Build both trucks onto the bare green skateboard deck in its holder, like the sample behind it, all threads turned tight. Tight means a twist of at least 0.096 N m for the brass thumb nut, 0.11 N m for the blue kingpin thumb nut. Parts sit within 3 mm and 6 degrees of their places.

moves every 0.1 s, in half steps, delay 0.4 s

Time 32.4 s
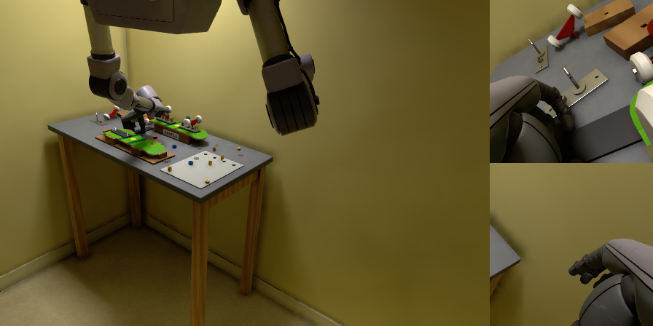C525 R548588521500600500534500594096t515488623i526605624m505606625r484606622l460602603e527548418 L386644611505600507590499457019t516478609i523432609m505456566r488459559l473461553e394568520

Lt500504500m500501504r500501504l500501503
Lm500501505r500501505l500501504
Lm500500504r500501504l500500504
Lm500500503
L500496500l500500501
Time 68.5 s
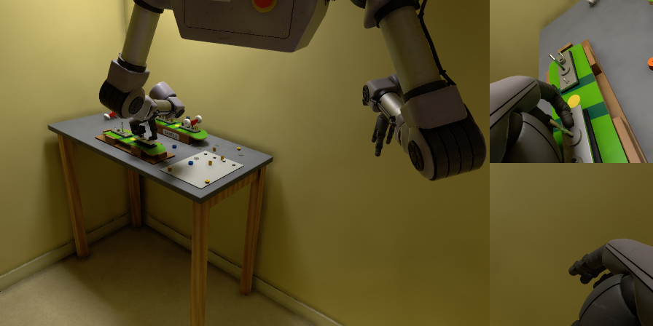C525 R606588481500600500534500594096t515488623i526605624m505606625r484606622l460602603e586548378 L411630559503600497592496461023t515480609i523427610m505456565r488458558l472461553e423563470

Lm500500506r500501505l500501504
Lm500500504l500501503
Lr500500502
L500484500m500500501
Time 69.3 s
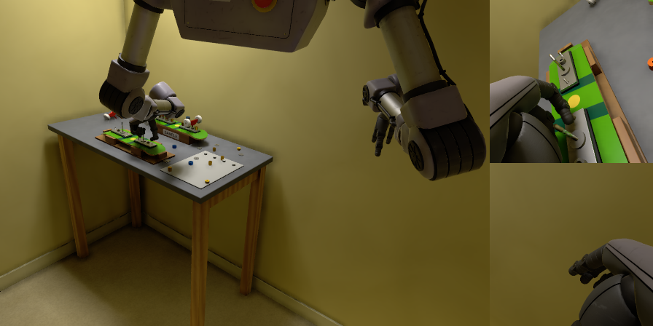C525 R606588481500600500534500594096t515488623i526605624m505606625r484606622l460602603e586548378 L411630559503600497592496461032t515486611i524421612m505456573r489460565l473463559e423563470

L500472500
hold
hold
hold
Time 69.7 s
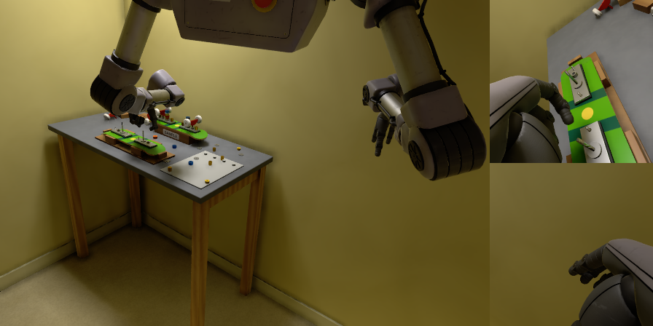C525 R606588481500600500534500594096t515488623i526605624m505606625r484606622l460602603e586548378 L411616559503600498592496461032t515486611i524421612m505457574r489460566l473463559e417561469

Li500499502m500500501
Lt500504506i500493508m500499511
Lt500513512i501483512m500486534
Lt500522512i502478510m500463546
Lt500519506i501484504m500443535
Lm500453515
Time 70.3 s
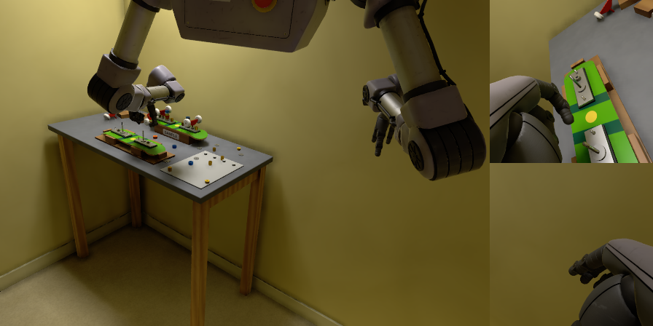C525 R606588481500600500534500594096t515488623i526605624m505606625r484606622l460602603e586548378 L411615559503600497592496461033t515486611i524420613m505457575r489460566l473463559e416560469

Lt500505499i500498500m500473502
Lm500491499
hold
L504488500500504500500t500493501i500503500m500503499
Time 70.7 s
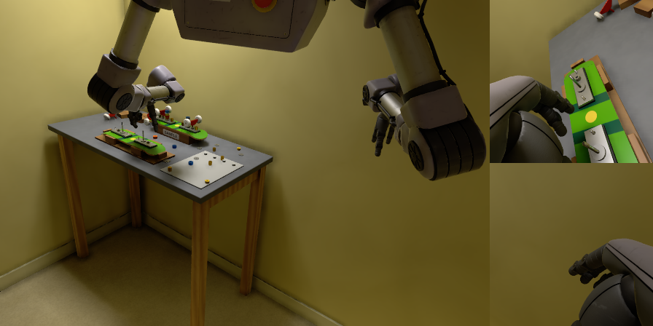C525 R606588481500600500534500594096t515488623i526605624m505606625r484606622l460602603e586548378 L411615559503600497592496461095t515510624i526396625m505403626r489460566l473463559e416560469

L512464497500510500500t500489502i499507501m500507500
L531458491500524500500t500487501i499509500m500510500
L559472483500544500500t500489500i500505498m500510500
L580496475500558502500t500490500i500503498m500511500
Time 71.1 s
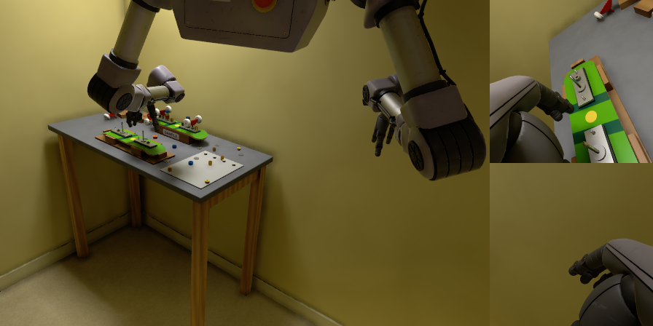C525 R606588481500600500534500594096t515488623i526605624m505606625r484606622l460602603e586548378 L411615559503600497592496460096t515510623i526398625m505395625r489460566l473463559e416560469

L586514474502564502500t500490500i500504499m500511500
L584524477502564500500t500490500i499507500m500511500
L582528475502564498500t500489500i499510500m500510500
L584528475502564498500t500490500i499510500m500510500
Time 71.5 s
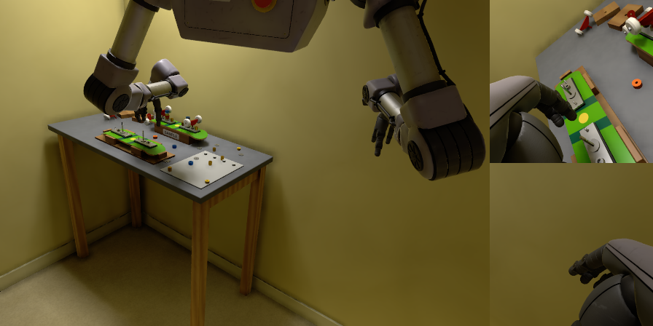C525 R606588481500600500534500594096t515488623i526605624m505606625r484606622l460602603e586548378 L421609555502600497577497437072t515495625i525408625m505408625r489460566l473463559e418561462

L586528474502564500500t500491500i499511500m500511500
L586528476502564498500t500491500i499511500m500511500
L586528474502564498500t500497500i499511500m500505500
L582528475502564498500t500497500i500505500m500505500
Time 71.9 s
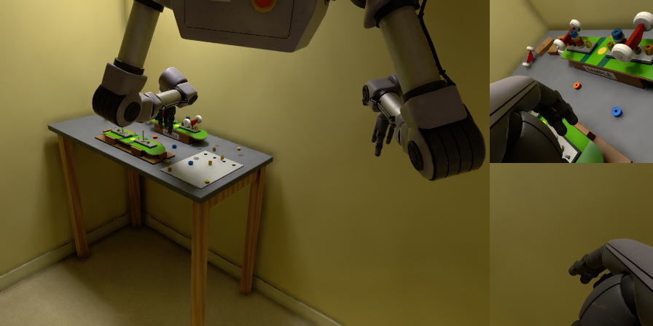C525 R606588481500600500534500594096t515488623i526605624m505606625r484606622l460602603e586548378 L438614550500600497542497409046t515482625i524419625m505422625r489460566l473463559e428564450

L584528475502564498500t500497500i500505500
L586528474502566498500t500496499i500501500m500502500
L584528477500564498500t501491498i500505499m500504499r500500498l500500499
L576526477500558496500t500499500i500501500m500501500r500501500l500500501
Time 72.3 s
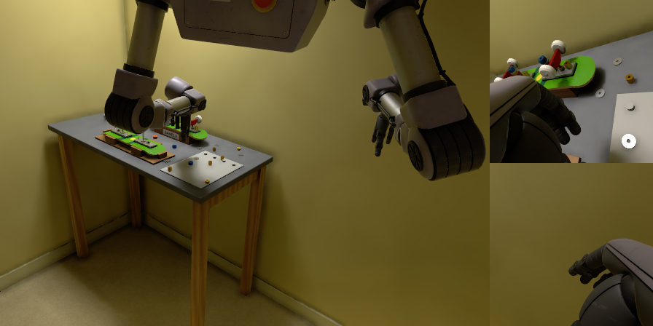C525 R606588481500600500534500594096t515488623i526605624m505606625r484606622l460602603e586548378 L456619545499600499498499400028t515475625i522431625m505432625r489460566l473463559e438565442

L563522482500548496500t500496499i500503499m500502499r500500499l500500499
L541514488500532498500t500504501i500500501m500499501r500500501l500500501
L520506496
hold
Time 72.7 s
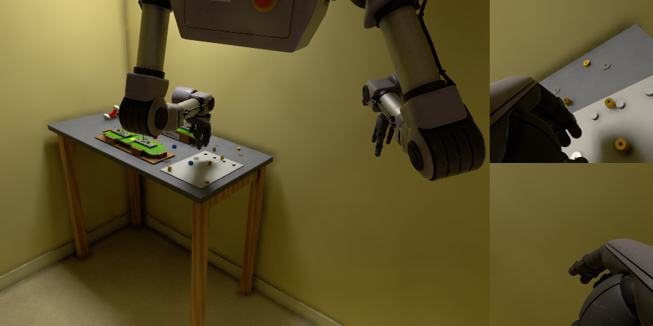C525 R606588481500600500534500594096t515488623i526605624m505606625r484606622l460602603e586548378 L472625540499600500455500411018t515468624i522435625m505436625r489460565l473463559e447565441

hold
L500500500500500498500
hold
hold
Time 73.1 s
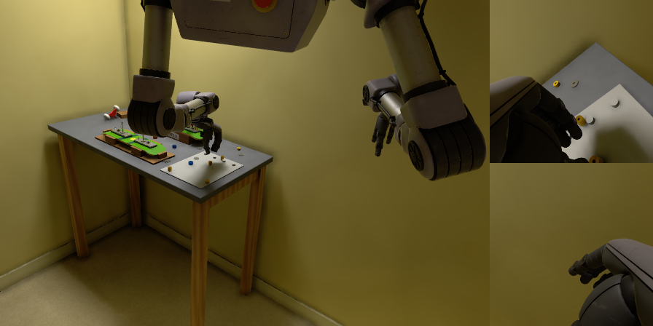C525 R606588481500600500534500594096t515488623i526605624m505606625r484606622l460602603e586548378 L478627539499600501443500418021t515471624i522435626m505435626r489460566l473463560e449566442

L500522498
L500542498
L500548500
L500538502
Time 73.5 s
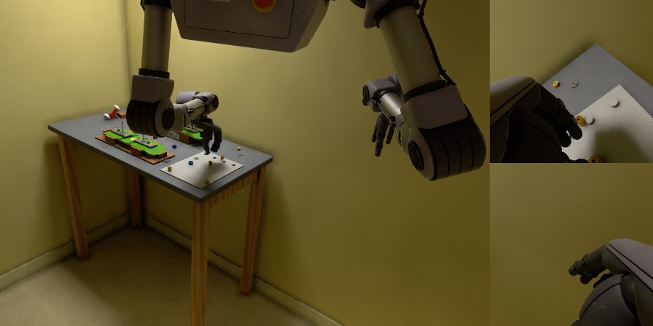C525 R606588481500600500534500594096t515488623i526605624m505606625r484606622l460602603e586548378 L478627539500600500443501418022t515472625i522435626m505435626r489460566l473463560e449566442

L500530500
L500522500
L500514500
hold
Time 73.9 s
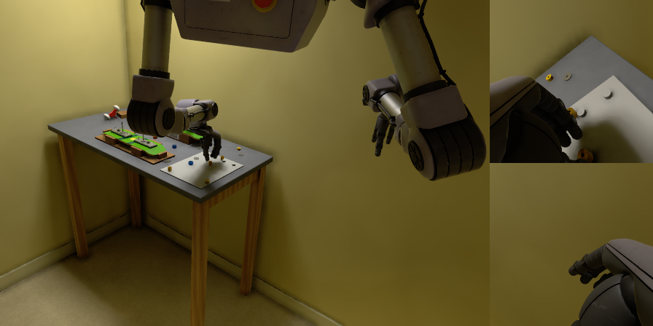C525 R606588481500600500534500594096t515488623i526605624m505606625r484606622l460602603e586548378 L478634539500600500443500418022t515472625i522435626m505435626r489460566l473463560e449566443

hold
hold
Lt500496500i499506500m500504500
Lt500494500i499507500m500506500
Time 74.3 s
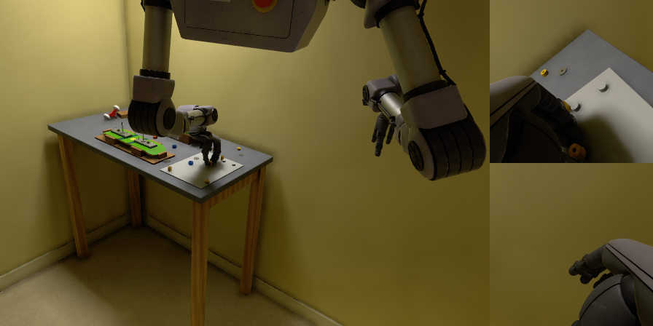C525 R606588481500600500534500594096t515488623i526605624m505606625r484606622l460602603e586548378 L478638539500600500443500418022t515472625i522435626m505435626r489460566l473463560e449566444

Li499508499m500506499
Lt500495500i499508499m500506499
Lt500495500i499507500m500506500
Lt500500499i500501500
Lt500494498i500503498m500501499l500500499
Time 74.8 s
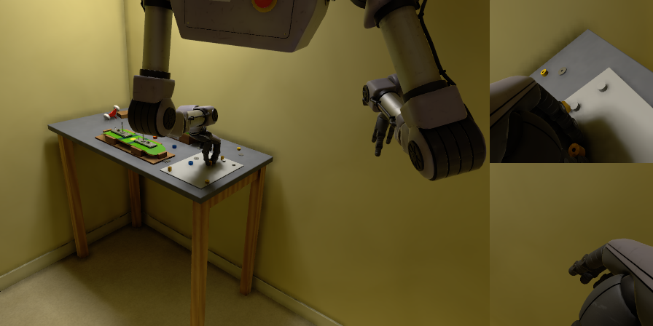C525 R606588481500600500534500594096t515488623i526605624m505606625r484606622l460602603e586548378 L478638539500600500443500418013t515468625i522441626m505439626r489460566l473463560e449566444

Lt501487496i500505497m500503497r500500498l500500498
Lt502482494i499507497m500505496r500500497l500500497
Lt502484495r500500497
Li499508497m500507497r500500497l500500498
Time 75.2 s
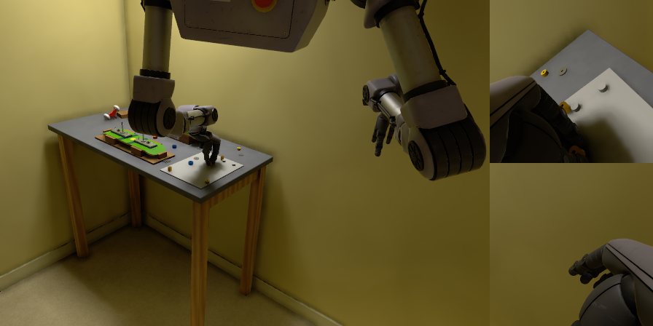C525 R606588481500600500534500594096t515488623i526605624m505606625r484606622l460602603e586548378 L478638539500600500443501418008t515467625i521445626m505444626r489460566l473463560e449566444

Li499509497r500500497l500500498
Lr500500497l500500498
Lt502489497i499507498m500505498r500500497l500500498
Li499507497r500499497l500499498
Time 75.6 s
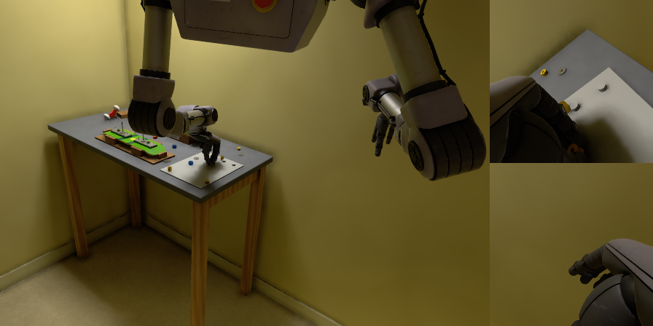C525 R606588481500600500534500594096t515488623i526605624m505606625r484606622l460602603e586548378 L478638539500600500443500418005t515464624i521445625m505443625r489460563l473463557e449566444

L500486500t502488496l500499498
L498460502r500499498l500499498
L494436519500492500500
L486426545500480500500
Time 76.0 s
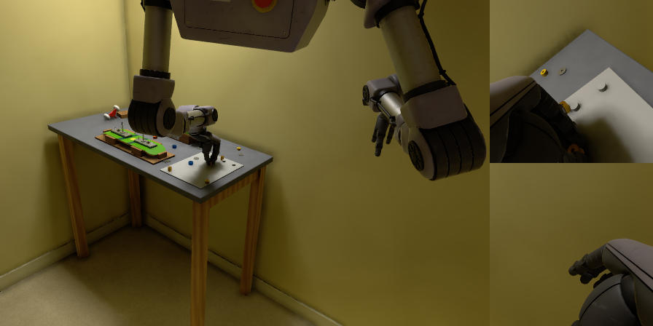C525 R606588481500600500534500594096t515488623i526605624m505606625r484606622l460602603e586548378 L478638539500600500443500418006t515465624i521445626m505443625r489460558l473462554e449566444

L478430574500470500500r500498499l500499499
L472444591498462500500
L470458595500460500500
L475468586500464500500i499508497m500506497l500499499
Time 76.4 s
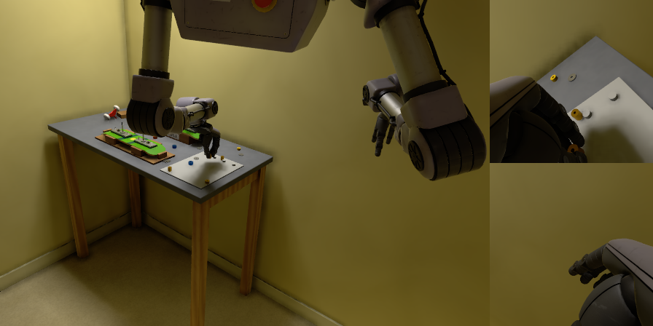C525 R606588481500600500534500594096t515488623i526605624m505606625r484606622l460602603e586548378 L476627543500600500448501414006t515465624i521445625m505443625r488459556l473461552e448566445

L482476564500474502500t502486495m500507497
L491488533500486502500t502484495i499509497
Lt502483494i499510496m500508496
hold
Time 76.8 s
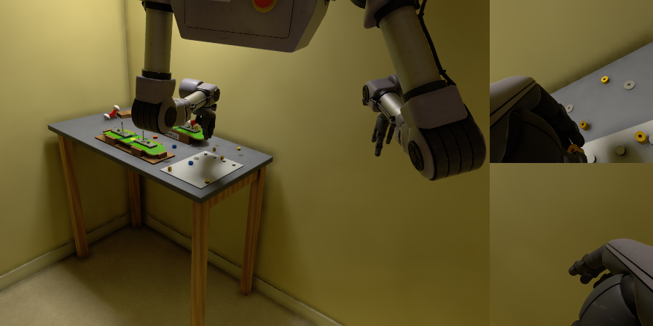C525 R606588481500600500534500594096t515488623i526605624m505606625r484606622l460602603e586548378 L472619559501600500469500405006t515465624i521445625m505443625r488457556l472460551e448568455

Lt501489496i499508497m500505497
Lm500505498
Li499507498
hold
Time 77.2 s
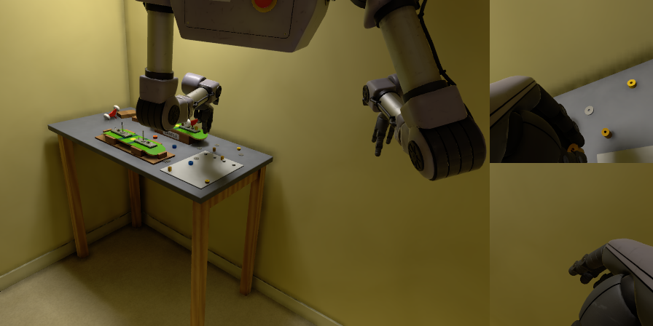C525 R606588481500600500534500594096t515488623i526605624m505606625r484606622l460602603e586548378 L470616565500600500478500402005t515464624i521445625m505443625r488457556l472460550e448569462

hold
B498503505
B493509518
L498500498 B485518537
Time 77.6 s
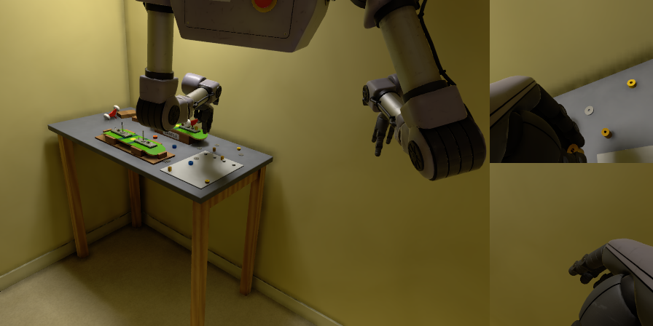C525 R606588481500600500534500594096t515488623i526605624m505606625r484606622l460602603e586548378 L470616565500600500478500402006t515465624i521445626m505443625r488457556l472460550e448569462

B477525553
B474529562
B474529562
B476527557
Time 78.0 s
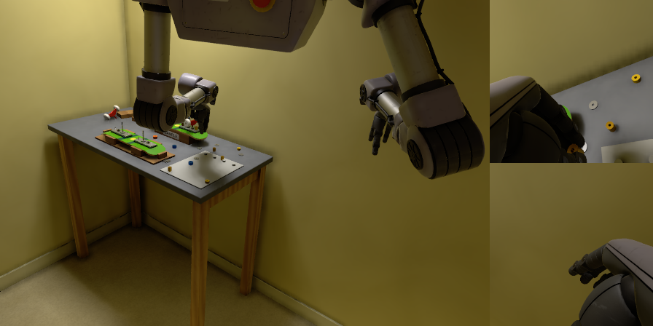C525 R600587485500600500529500596096t515488623i526605624m505606625r484606622l460602603e585548381 L460616562500600500483500402006t515465624i521445626m505443625r488457556l472460550e443569458

Lt503489497 B483519541
B491510523
hold
hold
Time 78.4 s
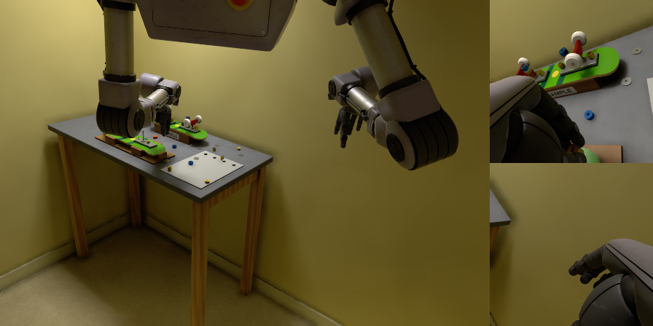C525 R578588493500600500514500599096t515488623i526605624m505606625r484606622l460602603e580548387 L428616548500600500498500400006t515465624i521445626m505443625r488457556l472460550e430569445

hold
hold
hold
L489486516500492500500
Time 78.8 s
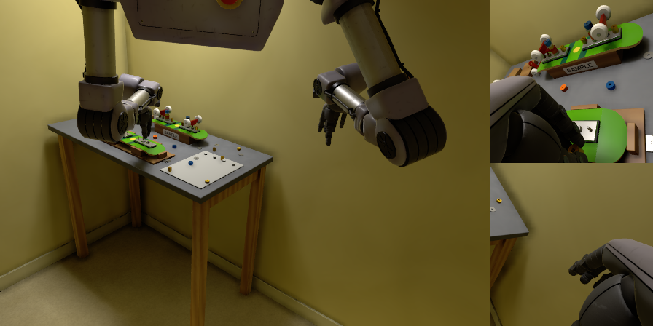C525 R570588496500600500508500600096t515488623i526605624m505606625r484606622l460602603e577548391 L417616542500600500504500400006t516465624i521445626m505444625r488457556l472460550e423569436

L477468537500482500500
L465450559500474500500t501488497i499508497
L457442570500470500500
L455440573500468500500
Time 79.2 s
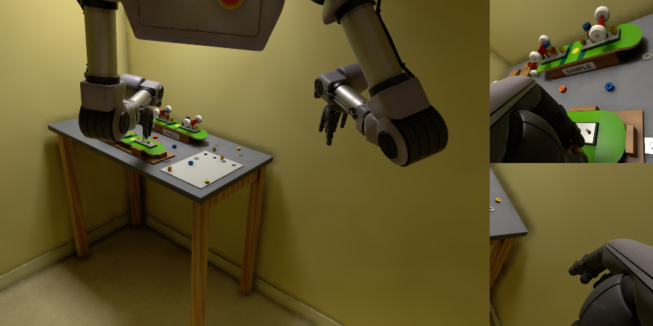C525 R571588496500600500509500600096t515488623i526605624m505606625r484606622l460602603e577548391 L418616542500600500504500400006t516465624i521445626m505444625r488457556l472460550e423569437

L455446571500466502500
L463488563500470502500t501487495
L474540544500478500500t502485495i499509496m500506497
L484582522t502484494i499510496m500507497
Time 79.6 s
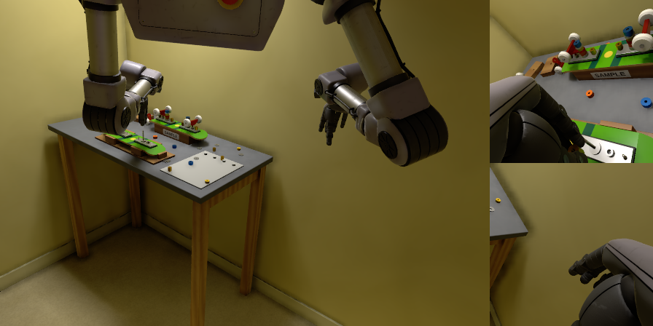C525 R570588496500600500509500600096t515488623i526605624m505606625r484606622l460602603e577548391 L409605555500600500525500403006t515465625i521445626m505444625r488457556l472460550e420568452

L495598507t502483494m500507496
L500588498502500502500
L503570496
L502538498
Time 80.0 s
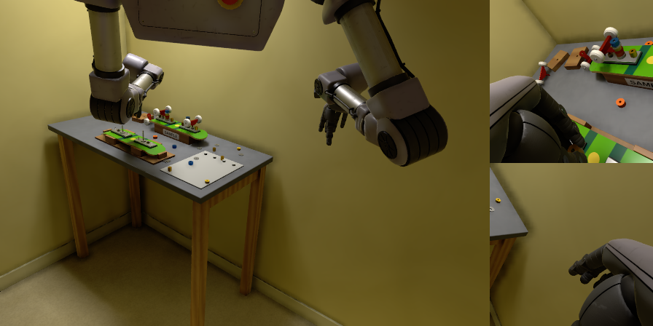C525 R570588496500600500509500600096t515488623i526605624m505606625r484606622l460602603e577548391 L403607565501600500540499409005t515465624i521446625m505444625r488457556l472460550e419566461

Lt502489496i499507497m500505498
L500502500
hold
hold
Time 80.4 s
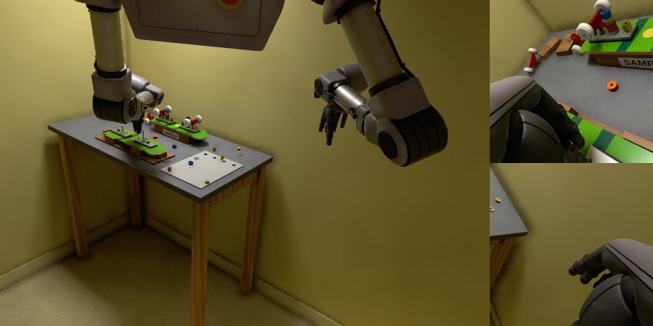C525 R570588496500600500509500600096t515488623i526605624m505606625r484606622l460602603e577548391 L403624565500600500541500409005t515464624i521445626m505444624r488457556l472460550e421566462

L500504500
L500508500
L502508500
L502508502
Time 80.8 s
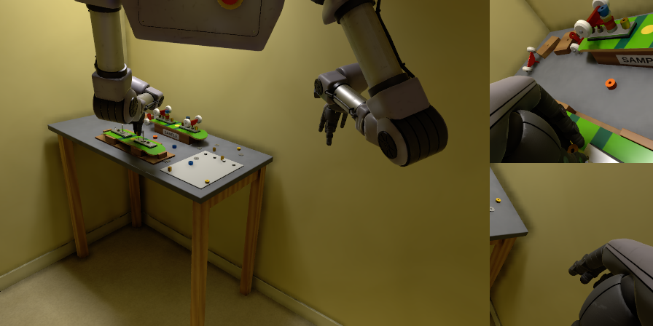C525 R570588496500600500509500600096t515488623i526605624m505606625r484606622l460602603e577548391 L403624565500600500541500409005t515465624i521446625m505443625r488457556l472460550e421566462

L500508500
L500508500
L500508500
L500508500500500498500
